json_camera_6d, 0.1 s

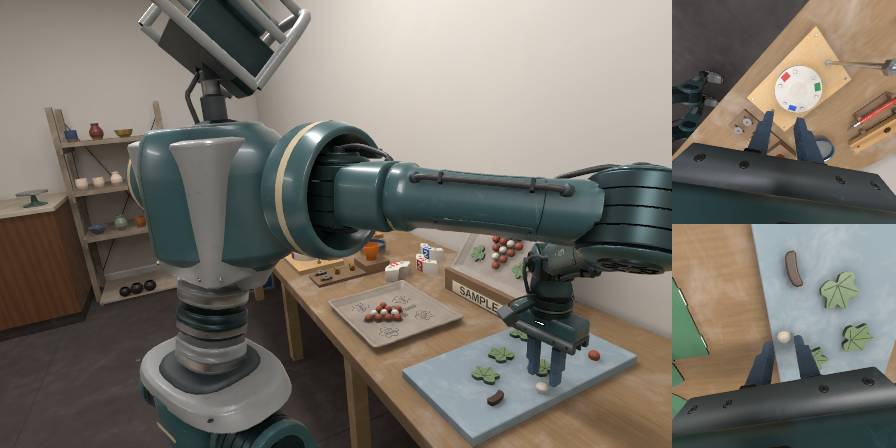R 366 260 695, 8 96 28, -51 -20 84, 29. L -135 -68 1404, 9 96 27, 52 -28 80, 30. Base. Camera 528, -8 -96 -27
{"right": {"position": [0.366, 0.260, 0.695], "rotation": [-0.859, 0.206, -0.469, -0.506, -0.202, 0.839], "gripper": 0.029}, "left": {"position": [-0.135, -0.068, 1.404], "rotation": [-0.847, -0.070, 0.527, 0.524, -0.279, 0.805], "gripper": 0.030}, "base": [0.000, 0.000, 0.000]}

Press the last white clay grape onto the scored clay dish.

{"right": {"position": [0.365, 0.260, 0.696], "rotation": [-0.859, 0.205, -0.468, -0.505, -0.201, 0.839], "gripper": 0.029}, "left": {"position": [-0.135, -0.068, 1.404], "rotation": [-0.847, -0.070, 0.527, 0.524, -0.279, 0.805], "gripper": 0.030}, "base": [0.000, 0.000, 0.000]}
